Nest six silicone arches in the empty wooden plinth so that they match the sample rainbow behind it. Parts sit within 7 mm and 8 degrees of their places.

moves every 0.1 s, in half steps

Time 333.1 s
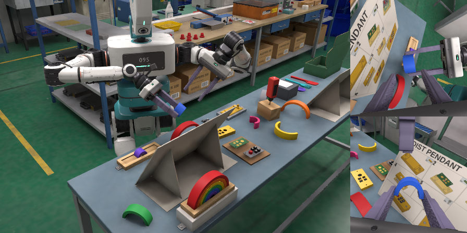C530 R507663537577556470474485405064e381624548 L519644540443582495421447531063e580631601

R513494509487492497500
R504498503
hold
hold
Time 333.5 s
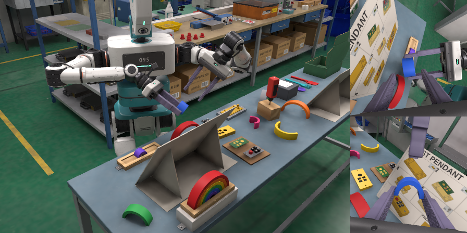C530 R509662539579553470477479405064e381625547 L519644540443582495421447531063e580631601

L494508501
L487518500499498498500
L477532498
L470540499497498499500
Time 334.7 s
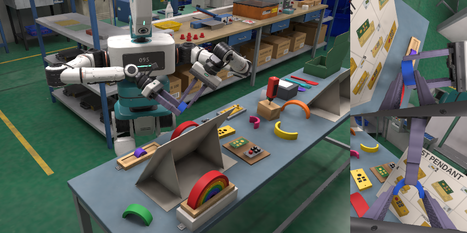C530 R509662538579553469477479405069e381625547 L511655540444583493420448530028e580637601

hold
hold
hold
hold
hold
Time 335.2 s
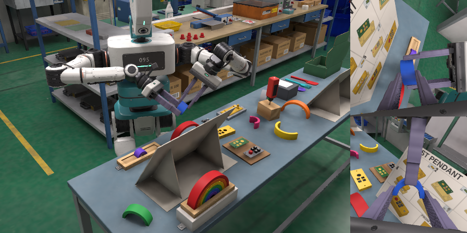C530 R509662538579553469476479405070e382625547 L511655540444582493420448529033e581637601

R501500502500498500530
hold
hold
hold
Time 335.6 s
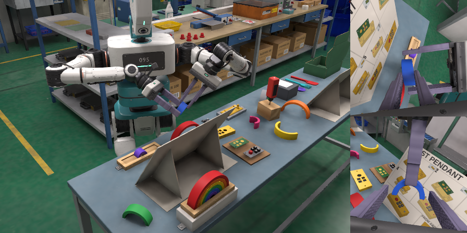C530 R509662539579552469477479405100e382625547 L511655540444583493420448530027e580637601

hold
hold
hold
hold
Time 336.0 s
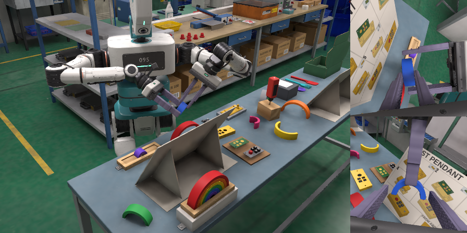C530 R509662539579553469477479405100e381625547 L511655540444583493420448530027e580637601

R490494503500502500500
R477486507 L500498500501498502500
R459474511502502499500 L503496501
R444470512506504499500 L502496499500500500500
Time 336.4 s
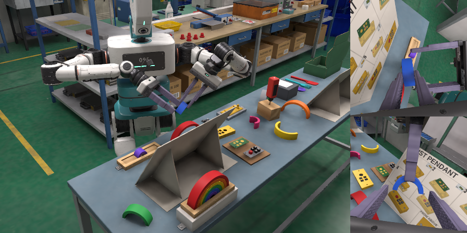C530 R502658540579553469475480405100e377623549 L512655540444582493420448529027e581637601

R433480500521514497500e434484528 L496496493500502496500
R426494481535524494500 L489502483497506490500
R422512460549536491500 L471520468494512483500
R420524446559546489462 L452536452491518478500
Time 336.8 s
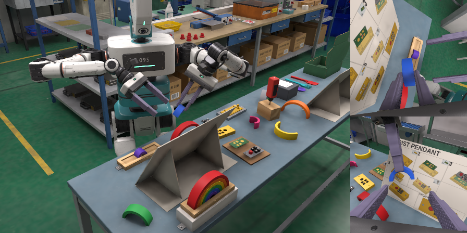C530 R486658535575558468455510411100e362623556 L507657535451587494418456536027e576635596

R418530438564550489500 L437548444491522473500
R420532437564552489500 L431554445492522470500
R421530439561554488500 L424556459492524470500e419486444
R419530440556556488500e465508528 L421554479493524472500e421486452
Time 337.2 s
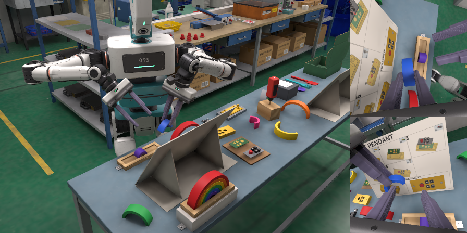C530 R468665521568566469429550450062e352628562 L492669525470595497419476553027e559633581

R419528440556556488500 L417550503493524472500e422488458
R419528440555558489500 L413550523495526471500
R419530440555560489500 L412552530498526472500
R418530438553562490500 L417552530501524475500
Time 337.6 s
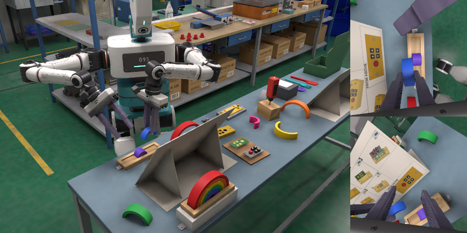C530 R451671508561573469426566510062e346629567 L473680529491600499427494568027e541631573

R418528438550564489500 L434552524501520479500
R419530440548564490500 L455554518500514487500
R419530440547564490500 L476546510499508494500
R421528439544566490500 L491532504
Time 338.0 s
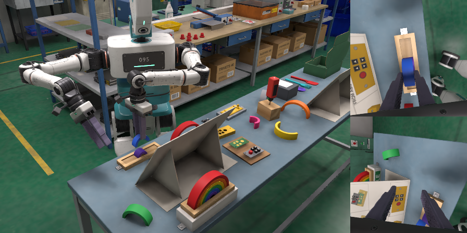C530 R433677494552580470450557565062e345630568 L464691532501600499433501575027e528634570

R421528439544568490500 L498516501
R419528440542570490500e511494490
R419528440539572490500e513492489
R418526438538572490500 L500498500e499494498
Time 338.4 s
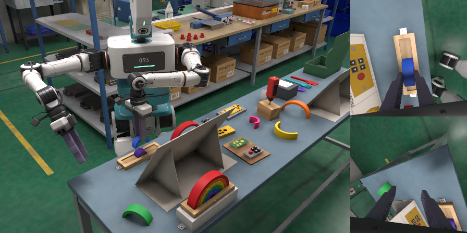C530 R415683481543585471498533594062e347630566 L464692532500600499433500575027e528636570

R418526438536572491500
R419528440534572492500
R421528443530570492500
R430524448526566494500
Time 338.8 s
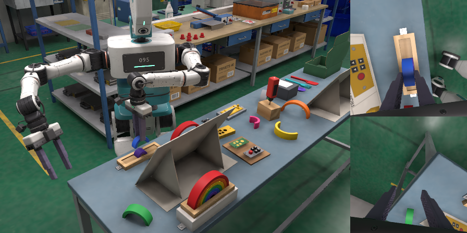C530 R397689468535590473550507587062e354630560 L464692532500600499433501575027e528635570

R447520459518550496500
R467514474511532499500
R482506486504516500500
hold
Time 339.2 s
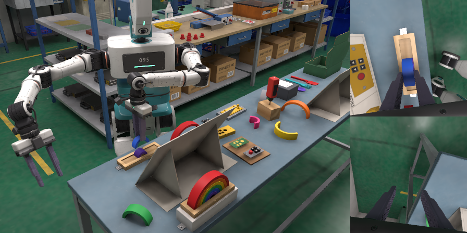C530 R391691464531591473567499574062e360630556 L464692532500600499433500575027e528635570

hold
hold
L500510500
L499522498501498502500
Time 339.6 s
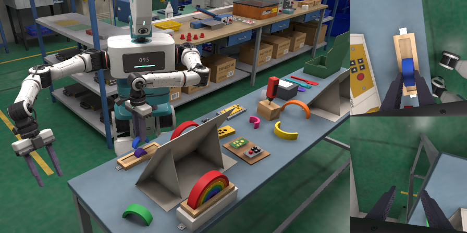C530 R391691464531591473567500574062e360630556 L464694532500600500433500575027e528635570

L496536497
L496544497501496502500
L497544499
L500538500
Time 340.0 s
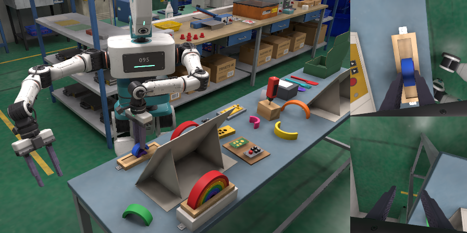C530 R391691464531591473567500574062e359630556 L463703532499600500432499573028e528640571

L500528500
L500520500
L500512500
L500506500
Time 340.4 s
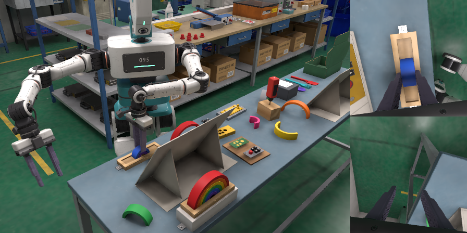C530 R391691464531591473567500575062e359630556 L463706532499600500432499573033e528643571

hold
hold
hold
L500500500500500500500
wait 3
L500500500500500500527
hold
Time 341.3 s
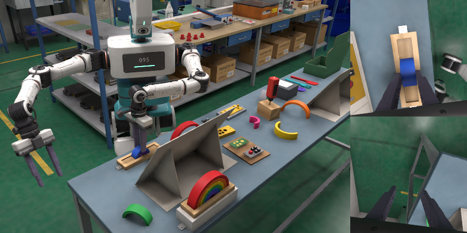C530 R391691464531591473567500574062e359630556 L463706532499600499432499573035e529643571

hold
hold
hold
hold
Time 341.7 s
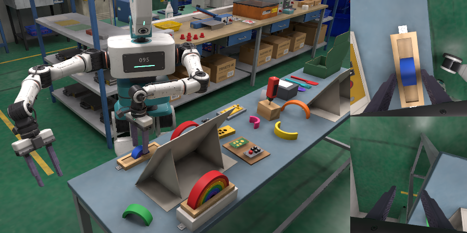C530 R391691464531591473567500575062e359630556 L463706532499600499432499573062e529643571

hold
hold
R509500500 L500490500
R517498503 L500476500
R521498503 L500454500
